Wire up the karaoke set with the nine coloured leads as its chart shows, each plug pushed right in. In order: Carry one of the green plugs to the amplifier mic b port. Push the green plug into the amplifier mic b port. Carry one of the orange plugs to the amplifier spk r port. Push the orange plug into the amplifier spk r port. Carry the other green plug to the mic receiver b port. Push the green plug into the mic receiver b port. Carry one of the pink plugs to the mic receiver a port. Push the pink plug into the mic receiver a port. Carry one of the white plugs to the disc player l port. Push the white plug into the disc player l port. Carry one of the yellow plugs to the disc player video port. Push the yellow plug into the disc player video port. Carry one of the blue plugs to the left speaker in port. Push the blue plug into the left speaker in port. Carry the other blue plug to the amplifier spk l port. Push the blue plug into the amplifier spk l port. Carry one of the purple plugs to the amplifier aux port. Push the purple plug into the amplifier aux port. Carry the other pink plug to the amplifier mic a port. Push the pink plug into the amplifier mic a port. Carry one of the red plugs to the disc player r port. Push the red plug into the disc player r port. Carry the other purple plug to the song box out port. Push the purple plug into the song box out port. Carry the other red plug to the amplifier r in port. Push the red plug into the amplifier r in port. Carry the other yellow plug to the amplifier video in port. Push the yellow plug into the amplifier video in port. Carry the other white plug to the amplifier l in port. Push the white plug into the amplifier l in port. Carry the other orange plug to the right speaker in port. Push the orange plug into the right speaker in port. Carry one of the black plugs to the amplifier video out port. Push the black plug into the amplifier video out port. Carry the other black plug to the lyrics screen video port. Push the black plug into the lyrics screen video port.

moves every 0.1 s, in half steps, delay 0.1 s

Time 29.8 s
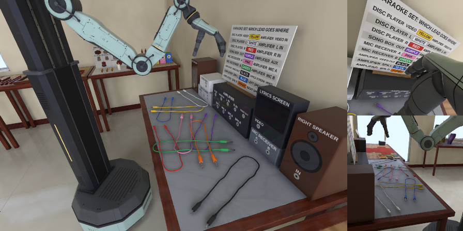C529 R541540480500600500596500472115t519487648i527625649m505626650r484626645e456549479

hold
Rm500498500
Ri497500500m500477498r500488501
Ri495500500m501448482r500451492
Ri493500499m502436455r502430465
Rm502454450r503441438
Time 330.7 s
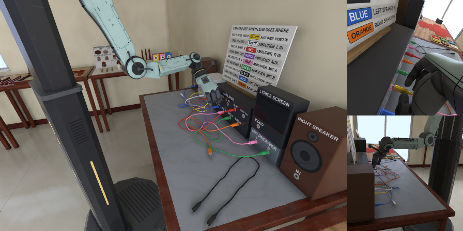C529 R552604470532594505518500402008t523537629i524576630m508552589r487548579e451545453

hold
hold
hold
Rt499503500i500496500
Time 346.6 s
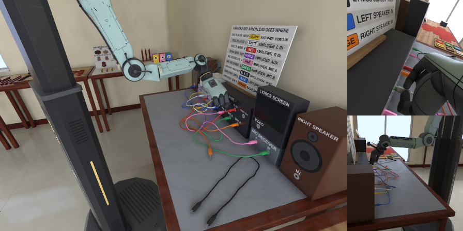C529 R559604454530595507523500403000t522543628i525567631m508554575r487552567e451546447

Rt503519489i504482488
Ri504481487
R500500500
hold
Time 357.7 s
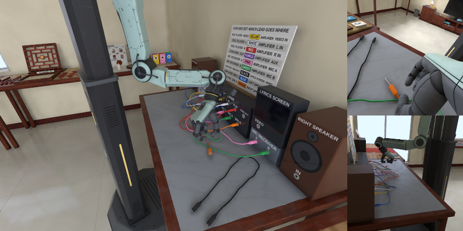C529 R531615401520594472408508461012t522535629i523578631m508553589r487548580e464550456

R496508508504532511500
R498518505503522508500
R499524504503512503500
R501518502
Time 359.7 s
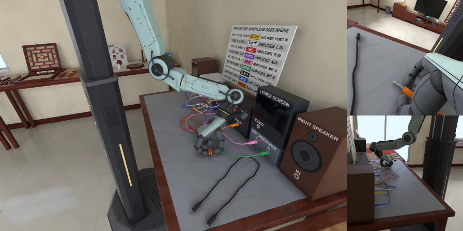C529 R531628390504596471401500487012t522535629i523578631m508553589r487548580e484546447

R501500515
R501500515
R501502508
hold
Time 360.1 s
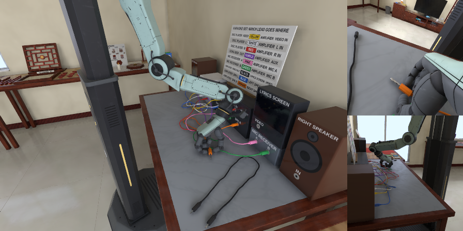C529 R531628393504595470401500486011t522535629i523578631m508553589r487548580e483546448

hold
Rt500501500i500498500
R500504500t500504500i501495500
R500506500
R498508501i501495500
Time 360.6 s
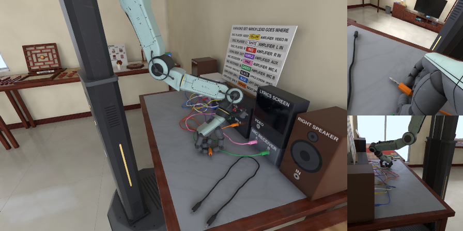C529 R531629393504595471401500487009t523536628i524576630m508553589r487548580e484546448

R498508501i500495500
Rt499502500i500495500
Rt499502501i500496501
Rt500502500i501497499
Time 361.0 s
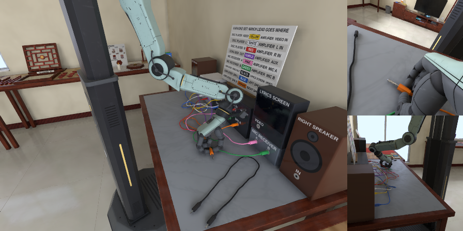C529 R532629394505595471401501487004t523538628i524570630m508553589r487548580e484546448

R498506501t500510496i502490495m500500497r500500497
Rt501518492i503483490m500500496r500500496
R497504499t502519491i504482489
Rm500500496r500500497
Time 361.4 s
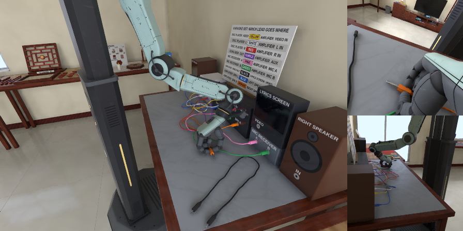C529 R532629394504595471401500487001t523540627i526567629m508553587r487549577e484546448

R498504501t503519492m500500496r500500497
Rm500500496r500500497
Ri504483490m500500496r500501497
Rt503519491m500500496r500501497
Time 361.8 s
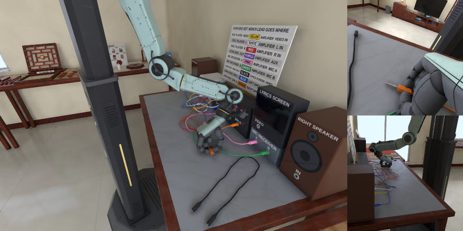C529 R532629393504595471401500487000t522541627i525567629m508553582r487549573e484546448

hold
R500496500i504482490m500501497r500501497
R499480498501498502500
R502460493501494502500t503518492i503483490m500501498r500501498
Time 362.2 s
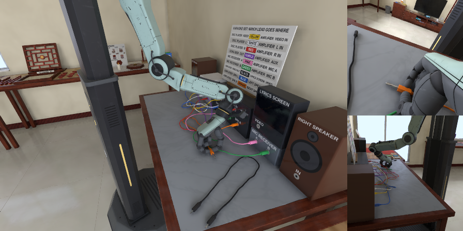C529 R531629394504596471401500487000t521541627i525567630m508553578r487550570e484546448

R508442480500482500500t503514495i503487493m500501498r500501498
R513434466498470501500t503513495
R521446450498458501500t503514493i500486491r500501499
R528464439500448500500t504516492i498485491
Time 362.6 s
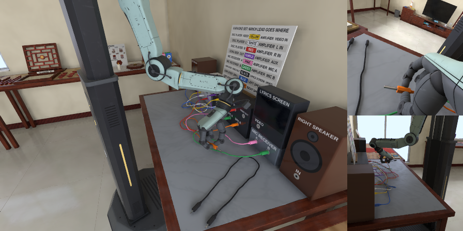C529 R533617389508596472404500473000t520541628i530567630m508555575r487551567e479548449

R528476435500446500500t505518490i498484489m500499501
R528484435497446499500t506519490i500482489
R530488434497444499500t505519490
R530490434497444499500
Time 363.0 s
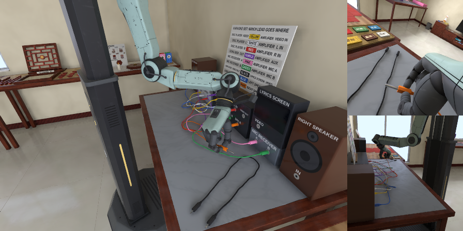C529 R540611376518596478422500438000t520541628i525567630m508554576r487552567e474549449

R528492435497446499500
R528490435497444499500
R530486434499444496500
R530484434499446496500
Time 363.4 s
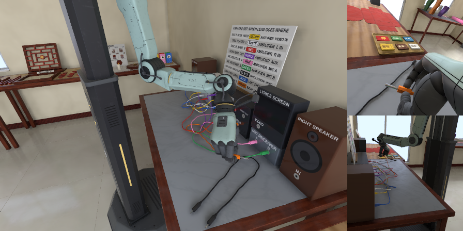C529 R546609362525596488455500411000t520541628i525567631m508554576r487552567e472549447

R529484437497448499500
R529484439497450499500
R531494444499452498500
R535508449499456498500
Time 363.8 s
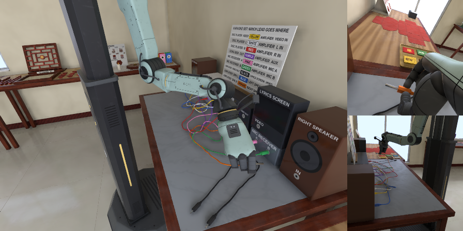C529 R553606348528596499494501400000t520541628i525567631m508554576r487552567e474547440

R536524464499468498500
R532536482499482498500
R526538495499490498500
R519532500
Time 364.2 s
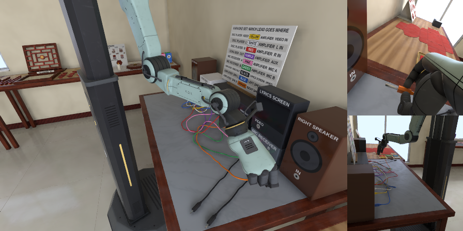C529 R561611341528596507519501402000t520541628i525567631m508554576r487552567e480544431

R511518500t503519490i504481488
R503508501
Rt503516492i504484490
Rt502512495i502487493m500501498r500501499
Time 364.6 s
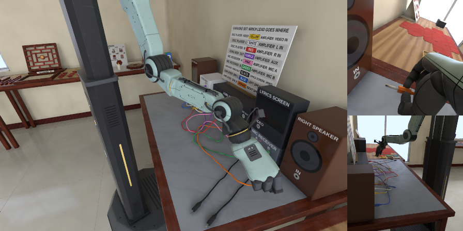C529 R563616341528596507521501402000t520541628i525567631m508554576r487552567e482543429

Rt502508497i502491495
Rm500500499
Rt502509496m500500501r500499501
hold
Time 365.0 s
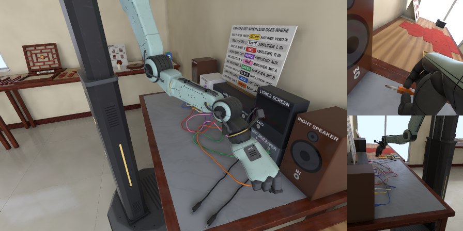C529 R563616341528596507520501402001t519540629i525567631m508555574r487553566e481543429

hold
hold
R501500502
R510504503499502498500
R518508504501504496500
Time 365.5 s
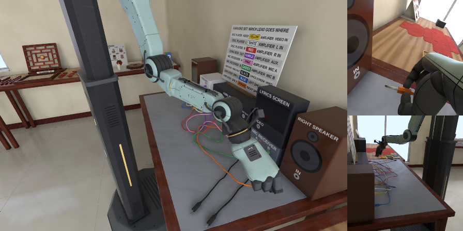C529 R563616341528596507520501402001t519540628i525567631m508555575r487552567e481543429

R521508505501506496500
R521508505501508496500
R521508505501506496500
R521510505501506496500
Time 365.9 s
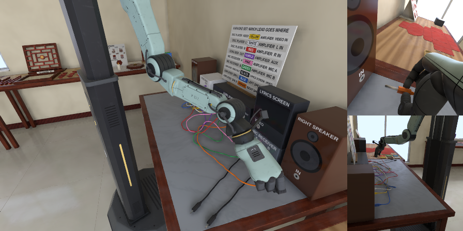C529 R568618342532595506516501401001t519540628i525567631m508555575r487552567e484542429

R522510507500506494500
R521510505500506494500
R521508505501506496500
R521506505499506496500
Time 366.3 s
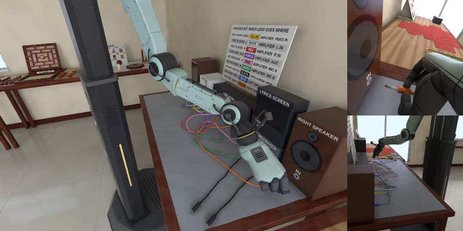C529 R573620343536593505511501401001t519540628i525567631m508555575r487552567e487541428

R521506505499504498500
R521502505
R521498505
R519500506
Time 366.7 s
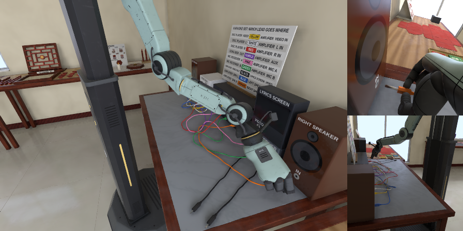C529 R578621344537593503509500400001t519540628i525567631m508555575r487552567e490540427

R515500505
R512500504t501509496
R510498503
R509496501
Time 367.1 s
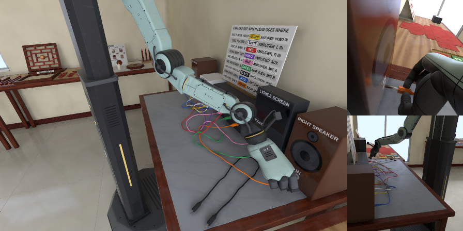C529 R581621345537593503508500400001t519540628i525567631m508555575r487552567e493538426

R510498503501500497500
R510496503502500493500t501511495i502489494
R508496504501500491500t501510495
R508496504499500492500t501511495
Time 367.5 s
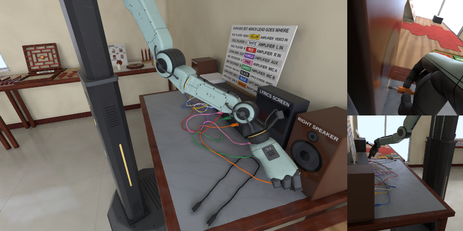C529 R584621346540592504508501400001t519540628i525567631m508555575r487552567e494538426

R510496505499500492500t502513494i502487492
R512498504502500493500t502515493i502485491
R510500503501498496500t503516492i503483490
Rt504518490i503482488
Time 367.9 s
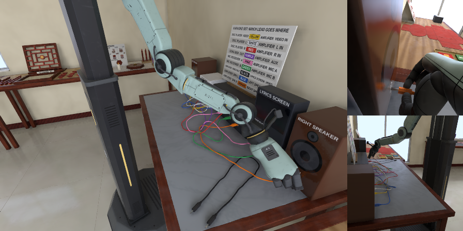C529 R585620346545589504508501400001t518541628i525567631m508555575r487552567e493538426

Rt504519490
Ri502481488
R501498502500500500500
hold
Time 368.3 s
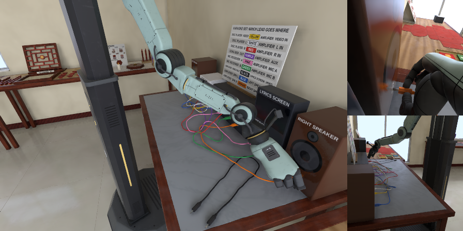C529 R586620346545589504509500400000t517542628i526567631m508555575r487552567e493538426

Rt503513493i502486491
Rt501504498i501496498
Rt500499500i499500500
hold
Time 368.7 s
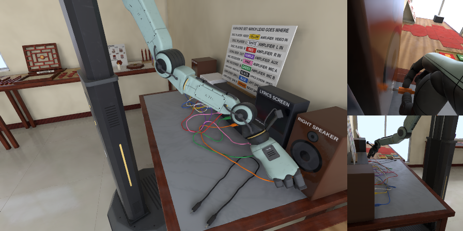C529 R586620346545589504508501400000t517541628i527567631m508555575r487552567e493538426

Rt500499500i499501500
hold
Rt500497499i500503499
Rt502493500i499509499m500499505r500498504
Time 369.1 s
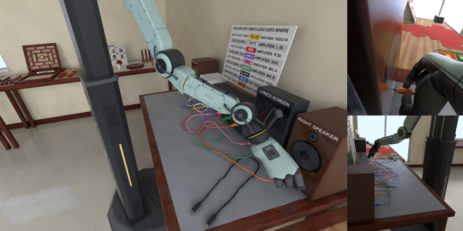C529 R586620347545589504509501400004t517539628i525569631m508555575r487552567e493538426

Rt504493500i499509499m500498509r500497507
R500500500t504498501i499505500m500498509r500498509
Rt503502500i499500500m500499508r500499507
Rt502503500m500500505r500500505
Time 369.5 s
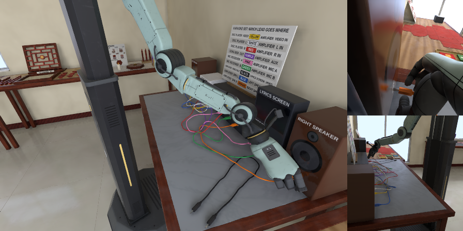C529 R586620347545589504509501400012t521533629i524578630m508552584r487549575e493538426

R497500499t501502500m500500504r500500503
R490502497500496500500
R481502494500494500500
R476502493499494498500
